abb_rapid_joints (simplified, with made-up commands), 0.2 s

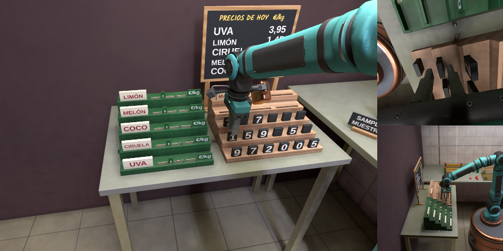R joints -32 -1 117 0 64 97, 524 296 51, 0 1 -100, 91 42 0, 26. Camera -169 280 526, 80 20 -57, 25 -97 2
MoveAbsJ [-32.5,-1.2,116.9,0.2,64.0,97.4], v10, fine, tool0;
g_MoveTo 25.7;

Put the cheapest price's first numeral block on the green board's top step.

MoveAbsJ [-32.3,-0.3,118.4,-0.1,61.5,97.4], v100, fine, tool0;
